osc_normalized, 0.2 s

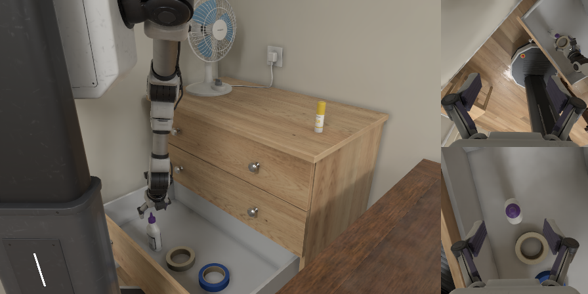R 394 -72 511, 39 26 -88, 55 -83 1, 86. L 448 249 1048, 0 0 -100, 0 -100 0, 96. Camera -649 -374 1274, 90 4 -43, 3 -100 -2

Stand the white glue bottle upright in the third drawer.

[-0.102, -0.070, 0.237, -0.004, 0.009, 0.011, -0.94, 0.000, 0.000, 0.000, 0.000, 0.000, 0.000, -1.00]
